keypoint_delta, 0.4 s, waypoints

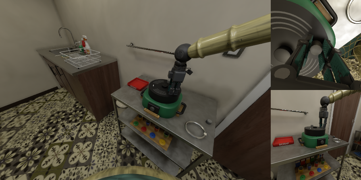R 240 352 463, 1 100 0, -14 0 -99, 26. Camera 530, 0 60 80, 100 0 0

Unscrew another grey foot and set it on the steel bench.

R500500500478500470520501533
